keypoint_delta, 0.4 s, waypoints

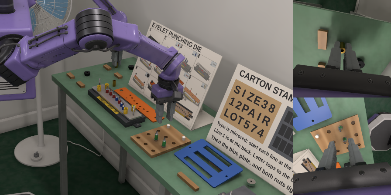R 119 775 1257, 0 100 0, -90 0 -44, 30. L -76 876 1886, 0 100 0, 82 0 58, 13. Base. Camera 902, 4 49 87, 100 -8 0

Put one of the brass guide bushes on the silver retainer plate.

R500500500501500499500499500 L499449496496500496504499502 B500500501
